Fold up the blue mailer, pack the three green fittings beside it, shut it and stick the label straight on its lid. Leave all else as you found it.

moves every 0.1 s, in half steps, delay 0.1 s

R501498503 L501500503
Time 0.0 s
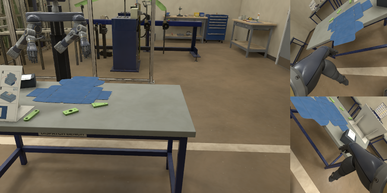C524 R272618715500600500539500408096t515488623i521606624m504606625r487607622l472604602e202614760 L364613751500600500461500592096t515512623i521394624m504394625r487393622l472396602e298606793

B501501499
B505504497
B511509495
B517514492
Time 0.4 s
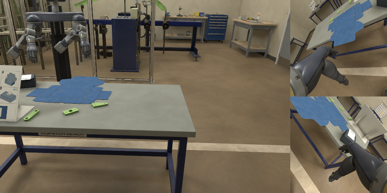C524 R272618715500600500539500408096t515488623i521606624m504606625r487607622l472604602e203614759 L365613750500600500461500592096t515512623i521394624m504394625r487393622l472396602e299606793

B523518489
B528521487
B532525485
B537528482
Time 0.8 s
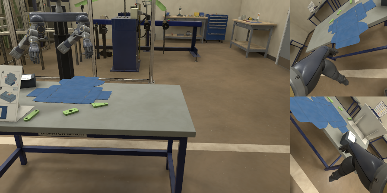C524 R280618708500600500536500407096t515488623i521606624m504606625r487607622l472604602e211614756 L374613740500600500465500594096t515512623i521394624m504394625r487393622l472396602e308606786

L501498503 B541531480
B545534479
B548537477
B551539475
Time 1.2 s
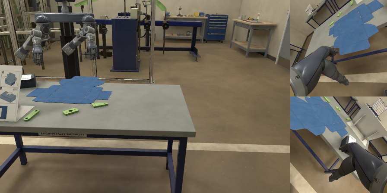C524 R291618697500600500530500405096t515488623i521606624m504606625r487607622l472604602e225614749 L387613723500600500470500596096t515512623i521394624m504394625r487393622l472396602e324606774

B553541474
B555542474
B557543473
B558543473
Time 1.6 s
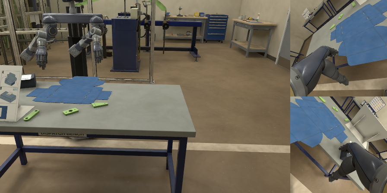C524 R306618681500600500522500402096t515488623i521606624m504606625r487607622l472604602e243614739 L403613700500600500478500598096t515512623i521394624m504394625r487393622l472396602e343606756

B558544472
B557544473
B556543473
B554541474
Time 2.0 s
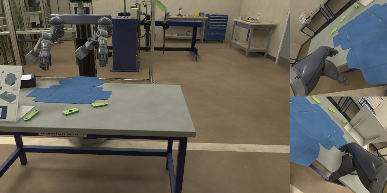C524 R319618663500600500514500401096t515488623i521606624m504606625r487607622l472604602e262614726 L418613674500600500486500599096t515512623i521394624m504394625r487393622l472396602e363606734

B552539475
B550538476
B547536477
B543533479
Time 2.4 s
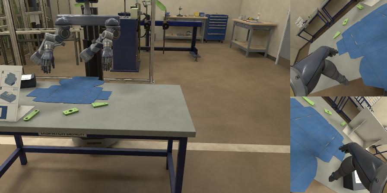C524 R330618646500600500506500400096t515488623i521606624m504606625r487607622l472604602e278614713 L429613649500600500494500600096t515512623i521394624m504394625r487393622l472396602e379606714

B539530482
B534526484
B529523486
B525519488
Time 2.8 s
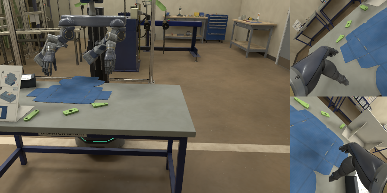C524 R337618633500600500501500400096t515488623i521606624m504606625r487607622l472604602e289614702 L437613631500600500499500600096t515512623i521394624m504394625r487393622l472396602e390606697

B520515490
B514511493
B508507496
hold
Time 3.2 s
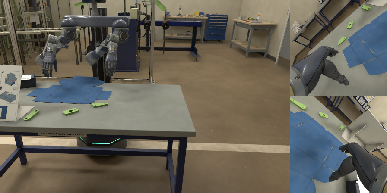C524 R340618627500600500498500400096t515488623i521606624m504606625r487607622l472604602e295614696 L440613622500600500502500600096t515512623i521394624m504394625r487393622l472396602e396606688

hold
hold
hold
hold
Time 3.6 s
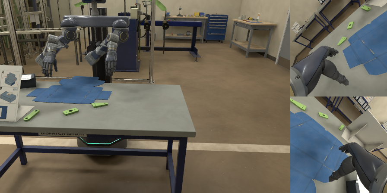C524 R340618627500600500498500400096t515488623i521606624m504606625r487607622l472604602e295614696 L439613622500600500502500600096t515512623i521394624m504394625r487393622l472396602e396606687

hold
hold
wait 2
Le483478502
Le468456505
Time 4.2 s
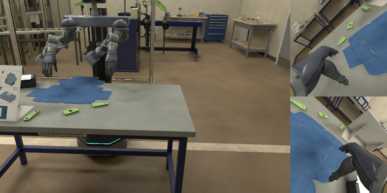C524 R340618627500600500498500400096t515488623i521606624m504606625r487607622l472604602e295614696 L440613622500600500502500600096t515512623i521394624m504394625r487393622l472396602e396606687

Le463446505
Le468444505
Le477456506
hold
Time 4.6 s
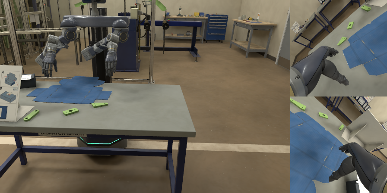C524 R340618627500600500498500400096t515488623i521606624m504606625r487607622l472604602e295614696 L440613622500600500502500600096t515512623i521394624m504394625r487393622l472396602e389595689

hold
hold
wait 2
Li498500500m500512501r500507501l500501501
Li496500500m500543488r500533498l502518507
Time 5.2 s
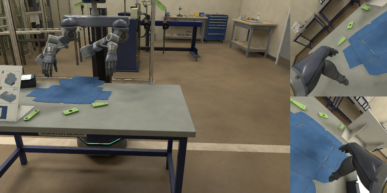C524 R340618627500600500498500400096t515488623i521606624m504606625r487607622l472604602e296614696 L440613622500600500502500600096t515512623i521394624m504394625r487393622l472396602e388593689

Li495500500m501558464r502561474l505549500
Lm502543455r502554453l507562474
Li498500500m502519466r504529453l505542454
Lm501504486l504515462
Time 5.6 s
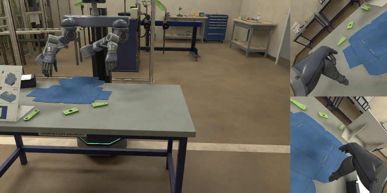C524 R340618627500600500498500400096t515488623i521606624m504606625r487607622l472604602e295614696 L440613622500600500502500600073t515512623i516395624m505452592r489454596l475447601e388593689

Lm500502493l501501483
Ll500499494
Re492492498 Lm500500497r500500498
Re472472501 Lr500500498l500499497
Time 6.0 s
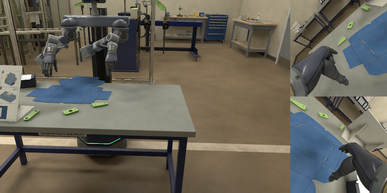C524 R340618627500600500498500400096t515488623i521606624m504606625r487607622l472604602e295614696 L440613622500600500502500600072t515512623i515394624m506457576r490460570l479462563e388593689

Re460454504 Lr500500498
Re457446504 Lr500500498
Re460442504
Re464446504
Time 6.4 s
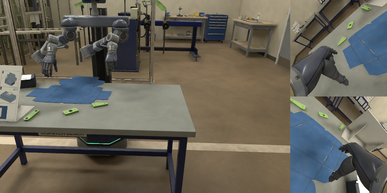C524 R340618627500600500498500400096t515488623i521606624m504606625r487607622l472604602e288606697 L439613622500600500502500600072t515512623i515394624m506456575r490460568l479461560e388593689

Lr500499499
hold
Lr500500499
hold
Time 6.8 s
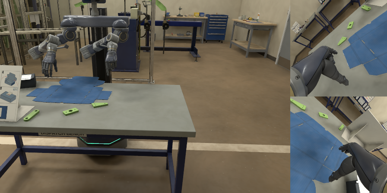C524 R340618627500600500498500400096t515488623i521606624m504606625r487607622l472604602e283599697 L440613622500600500502500600072t515512623i515394624m506456575r490460566l479461560e388593689

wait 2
Ri499500500m500491500r500498500
Ri497500500m500470494r500475500l501490505
Ri495500500m501448474r501445484l504460505
Ri495500500m502450454r502441458l507438483
Rm502471458r502463446l506449456
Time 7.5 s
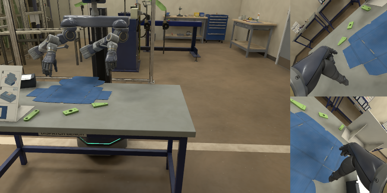C524 R340618627500600500498500400086t515488623i518605624m504573617r488577620l473589609e284599697 L440613622500600500502500600072t515512623i515394624m506456575r490460566l479461560e388593689

Rr501488463l503477457
Rl500498474
Rm500500498r500501497l500500494
Rm500500499r501501499l501500498
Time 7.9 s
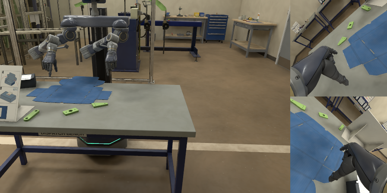C524 R340618627500600500498500400072t515488623i515605624m506544575r490540567l478538563e284599697 L440613622500600500502500600072t515512623i515394624m506456575r490460566l479461560e388593689

Rl501500498 L502500501
R488508496504484502500l501500498 L498512495503516499500
R470520489505462503500l500500499 L491528486505540498500
R457528482507448504500l500501499e485494542 L487536482506552497500e521506464
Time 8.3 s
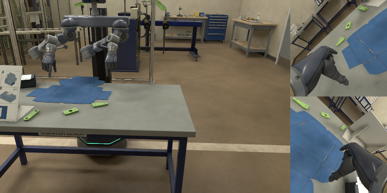C524 R338619626499600502507502400072t515488623i515605624m506544575r491541567l479538560e283599698 L439615621501600502511498599072t515512623i515394624m506456575r490460566l479461560e389593688

R456530481507444504500e487488529 L487538482507554495500e523506465
R455528483505446503500 L487538482506554497500e525508466
R457526484505446503500 L487538482506554497500
R457526484506446506500 L487538482506554497500
